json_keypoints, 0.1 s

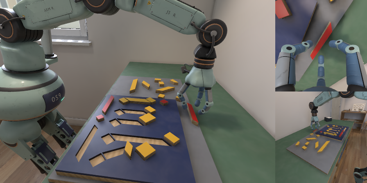R 669 -83 51, 0 0 -100, 100 -2 0, 47, tips 0 -32 147, 27 16 147, -27 16 146. Base. Camera 514 -565 324, -10 90 -43, 99 12 2
{"arm": {"points": [668.6, -82.3, 170.9, 635.4, -82.1, 50.8, 702.2, -83.2, 51.0], "thumb": [0.0, -31.8, 146.9], "index": [27.0, 15.6, 146.6], "middle": [-27.1, 15.7, 146.5]}, "base": [0.0, 0.0, 0.000]}

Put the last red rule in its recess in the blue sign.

{"arm": {"points": [669.4, -82.7, 170.9, 636.3, -82.5, 50.8, 703.1, -83.7, 50.9], "thumb": [0.0, -31.5, 146.9], "index": [27.4, 15.3, 146.5], "middle": [-26.9, 15.4, 146.4]}}
